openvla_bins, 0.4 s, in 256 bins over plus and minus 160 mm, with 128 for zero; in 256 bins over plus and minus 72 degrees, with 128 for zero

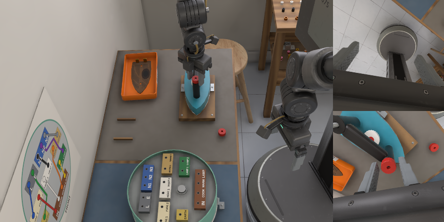R 103 -114 1370, 10 62 78, 75 47 -47, 40. L 309 95 1012, 10 62 78, -27 -74 62, 110. Base. Camera 1930, -10 -62 -78

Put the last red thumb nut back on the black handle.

129 119 109 127 123 122 92 128 128 128 128 128 128 255 128 128 128
